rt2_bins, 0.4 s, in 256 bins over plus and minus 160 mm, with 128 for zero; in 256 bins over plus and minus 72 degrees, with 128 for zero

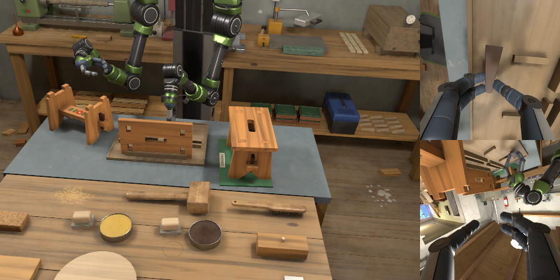R 533 -248 1124, 39 91 -10, -91 40 11, 36, tips 0 -27 146, 12 26 147, -12 26 146. L 513 84 917, 0 -1 -100, 98 21 0, 10, tips 0 12 144, 12 -15 146, -12 -14 146. Base. Camera 1951 661 1882, -80 -21 -57, -28 96 4

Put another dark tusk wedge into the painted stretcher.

0 128 143 128 128 128 128 183 128 128 128 128 128 128 128 128 128 138 101 153 88 133 155 255 128 128 128 128 128 128 128 128 128 128 128 128
